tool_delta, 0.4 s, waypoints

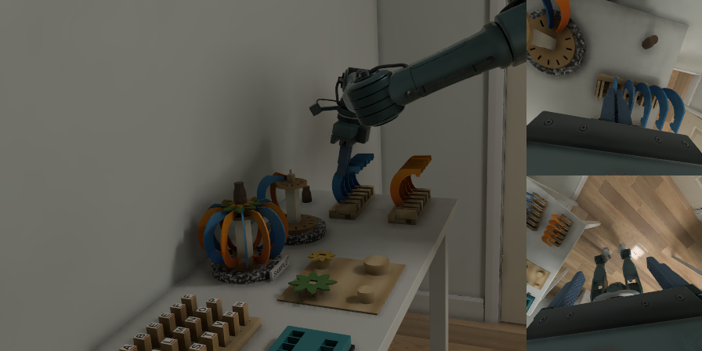R 601 112 1470, 0 100 0, 89 0 46, 110. L 154 408 1444, -19 98 10, 43 -1 90, 2. Base. Camera 518, -2 27 96, 100 8 0

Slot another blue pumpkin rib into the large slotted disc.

L509498470500500500498 B500500500
